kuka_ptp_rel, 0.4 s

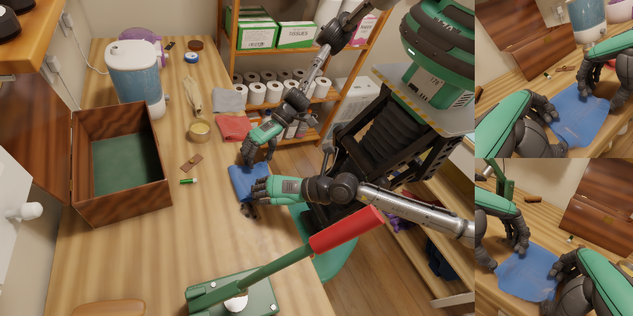R joints 5 32 -48 103 -2 -38 60, 406 -43 29, 12 32 -94, 98 12 17, 37, tips 15 21 124, 21 73 125, 4 73 125, -13 74 122, -27 75 110. L joints 18 43 -59 100 15 -27 52, 413 59 32, 6 -34 -94, -93 31 -18, 40, tips 15 -19 124, 21 -74 125, 4 -74 125, -12 -75 122, -28 -77 109. Torso joints 440. Base. Camera 649 362 614, -24 -58 -78, -96 27 10

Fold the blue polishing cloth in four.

R: PTP_REL {A1 -3.09, A2 2.22, A3 0.64, A4 4.86, A5 -0.05, A6 -2.34, A7 0.57}
R: GRIP(45.5)
R: SET_thumb({thumb_x 0.0, thumb_y -6.9, thumb_z 0.0})
R: SET_index({index_x 0.0, index_y 5.8, index_z 0.1})
R: SET_middle({middle_x 0.0, middle_y 6.5, middle_z 0.0})
R: SET_ring({ring_x 0.0, ring_y 7.0, ring_z 0.1})
R: SET_little({little_x 0.1, little_y 6.6, little_z 0.3})
L: PTP_REL {A1 -2.73, A2 3.14, A3 1.11, A4 4.90, A5 -0.15, A6 -1.86, A7 1.31}
L: GRIP(45.1)
L: SET_thumb({thumb_x -0.1, thumb_y 1.8, thumb_z 0.0})
L: SET_index({index_x 0.0, index_y -1.4, index_z 0.0})
L: SET_middle({middle_x 0.0, middle_y -1.3, middle_z 0.0})
L: SET_ring({ring_x 0.0, ring_y -2.3, ring_z 0.0})
L: SET_little({little_x 0.0, little_y -1.3, little_z -0.1})
